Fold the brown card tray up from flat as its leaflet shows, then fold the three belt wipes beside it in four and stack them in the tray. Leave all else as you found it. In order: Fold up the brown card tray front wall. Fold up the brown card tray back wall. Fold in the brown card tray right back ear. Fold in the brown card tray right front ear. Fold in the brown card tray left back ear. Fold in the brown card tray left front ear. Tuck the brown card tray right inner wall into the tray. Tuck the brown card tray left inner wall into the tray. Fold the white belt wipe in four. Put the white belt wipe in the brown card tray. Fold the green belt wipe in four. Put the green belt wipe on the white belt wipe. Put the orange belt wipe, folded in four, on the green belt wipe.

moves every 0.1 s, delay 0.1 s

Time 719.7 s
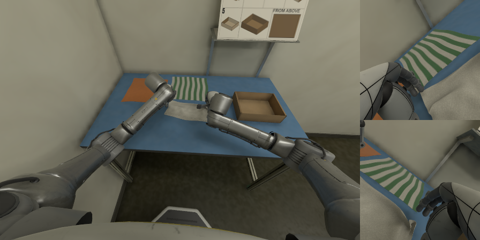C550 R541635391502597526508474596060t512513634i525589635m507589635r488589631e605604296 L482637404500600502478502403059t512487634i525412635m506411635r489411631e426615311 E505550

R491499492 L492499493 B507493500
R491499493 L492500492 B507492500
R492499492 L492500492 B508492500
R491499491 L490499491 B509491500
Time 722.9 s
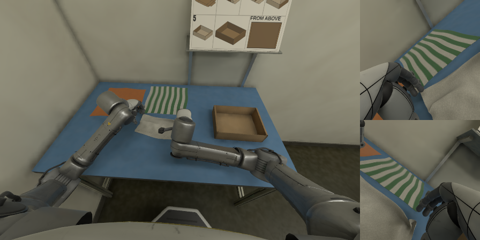C550 R501635358502597526508474596060t512513634i525589635m507589635r488589631e579618296 L442637372501600502478502403059t512487634i525412635m506411635r489411631e393623279 E505550

R493499493 L493498493 B507493500
R494499493 L494499494 B507493500
R494499494 L495499494 B506494500
R495500495e496499502 L495499494 B505495500
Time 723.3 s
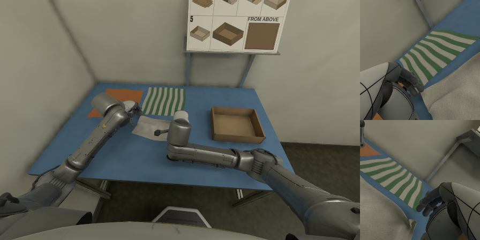C550 R498635356502597526508474596060t512513634i525589635m507589635r488589631e576619296 L439637369501600502478502403059t512487634i525412635m506411635r489411631e390623276 E505550

R496499494e497499502 L496498495 B504496500
R497499495e497500501 L497499496 B504496500
R498499496 L497499496 B503497500
R499499498 L498499497 B502498500
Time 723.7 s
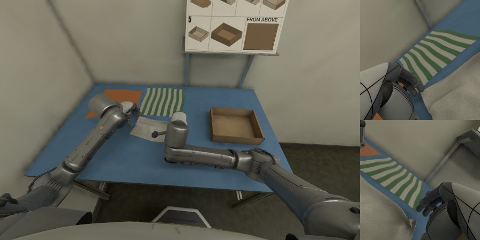C550 R496635354502597526508474596060t512513634i525589635m507589635r488589631e575619296 L438637368501600502478502403059t512487634i525412635m506411635r489411631e389623275 E505550

R499499498 B502498500
R499499498 L500499498
hold
hold
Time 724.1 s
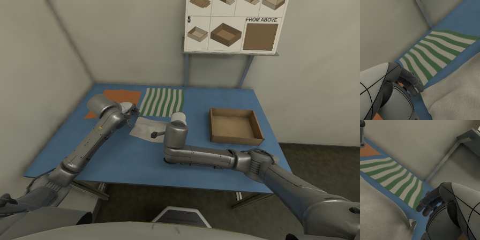C550 R496635354502597526508474596060t512513634i525589635m507589635r488589631e575619296 L437637368501600502478502403059t512487634i525412635m506411635r489411631e388623274 E505550

hold
R500498501500496500500t500499500i500501500m500501500r500501500 L501498497500503500500t500501500i500499500m500499500r500499500
R500498503499492500500 L502497495501507500500
R500497505498489500500 L503497493501511501500
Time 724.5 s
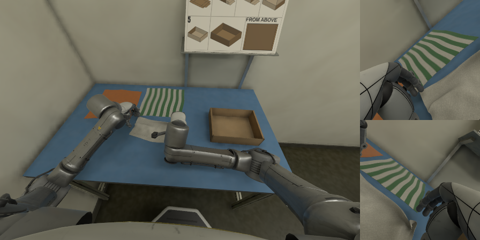C550 R496635355501597525502475597061t512512634i525589635m507590635r488590631e577618297 L437636367501600502473502404060t512487634i525411635m507411635r489410631e387622274 E505550

R499497507497486500500 L504496491501514501500
R498496507497484500500 L503496491501516500500
R498496507498484500500e519485509 L503496491501516500500
R498496508498484500500 L503496491500515500500
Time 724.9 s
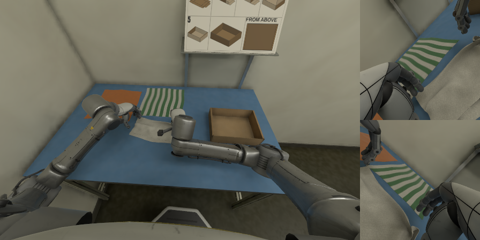C550 R494633358497598521481479596062t512512634i525590635m507590635r488590631e583613300 L438635363500600504452503412061t512488634i525411635m507411635r489410631e381618272 E505550

R499497508497484500500 L503496490500515500500
R499496508497484500500 L503496491501515500500
R498496508497484501500 L503496491501515500500
R498497508497484501500 L503496491501515500500
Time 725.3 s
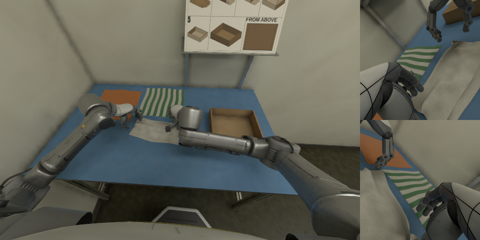C550 R493632362493599515458483589062t512512634i525590635m507590635r488590631e589606304 L439634360500600505434504425061t512488634i525411635m507411635r489410631e376613271 E505550

R499497508497484500500 L503496491500515501500
R498496508498484500500e511477512 L503496491500515501500
R498496508498484500500 L503496491501515500500
R498497508497484500500 L503496490501515500500
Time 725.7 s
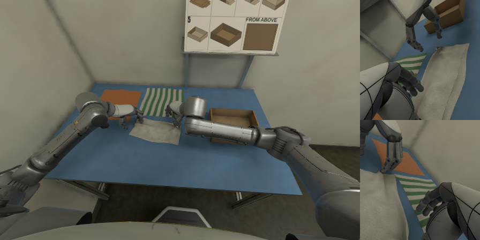C550 R491632365491599510438487577062t512512634i525590635m507590635r488590631e594597309 L440633356500600506418503442061t512488634i525411635m507411635r489410631e371608272 E505550

R497497507497484500500 L504497490500515500500
R494498506497484500500 L508498491500515500500
R491500506498484500500 L512500491501515500500e502498508
R487502505499484499500 L516502491501515500500
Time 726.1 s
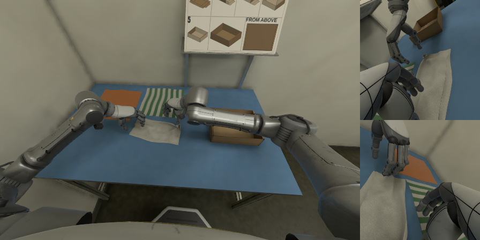C550 R488632368490599504421490561062t512512634i525590635m507590635r488590631e594588314 L444633353501600507407504462061t512488634i525411635m507411635r489410631e369605274 E505550

R484503504499484499500 L519504490501515500500
R482504503499484498500 L520505490501515500500
R481504503499484498500 L520505490501515499500
R482504503499484498500 L520504490501515499500
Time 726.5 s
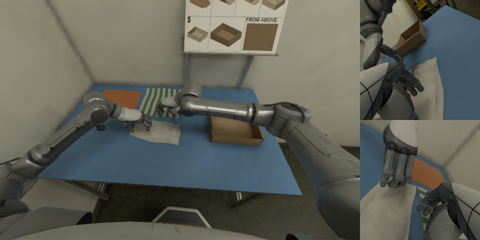C550 R481634370493600500409494540062t512512634i525590635m507590635r488590631e586580321 L452635349503600508401504484061t512488634i525411635m507411635r489410631e371605278 E505550

R481504503499485499500 L520505491501515500500
R480507503499486499500 L521508492500514500500
R480510503499487499500 L521512493500513500500
R483510501500492499500 L516512495500509500500
